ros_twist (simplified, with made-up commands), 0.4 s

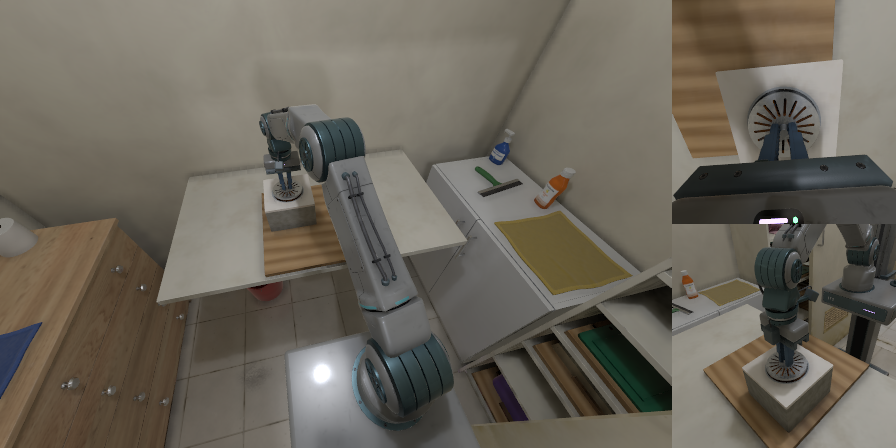R 689 158 153, 0 0 -100, 0 100 0, 13. Camera 0 133 719, 64 -14 -76, -22 -98 0

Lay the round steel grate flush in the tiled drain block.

twist: {linear: {x: -0.001, y: 0.001, z: -0.030}, angular: {x: 0.00, y: 0.00, z: 0.00}}
gripper: {position: 0.000}
